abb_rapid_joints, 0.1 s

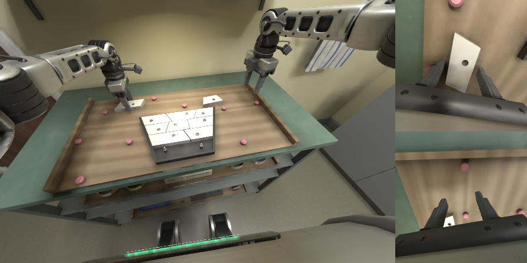R joints 105 34 -119 60 -69 80 94, 573 -290 908, 0 0 -100, -96 -28 0, 56. L joints 87 17 -100 32 -82 82 -69, 621 237 838, 0 0 -100, -99 -11 0, 66. Torso joints 347. Base. Head -7 51. Camera 116 -9 1215, 62 -8 -78, -12 -99 0
T_ROB_R: MoveAbsJ [105.4,33.9,-118.6,59.7,-68.6,79.9,94.2], vmax, fine, tool0;
T_ROB_R: g_MoveTo 56.4;
T_ROB_L: MoveAbsJ [87.2,17.2,-100.0,32.4,-82.2,82.0,-69.0], vmax, fine, tool0;
T_ROB_L: g_MoveTo 66.4;
Set_torso [347.4];
Set_base [0.0,0.0,0.0];
Set_head [-7.0,51.0];

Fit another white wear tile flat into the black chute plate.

T_ROB_L: MoveAbsJ [87.3,17.2,-100.0,32.5,-82.2,82.0,-69.0], vmax, fine, tool0;
Set_head [-6.9,50.9];
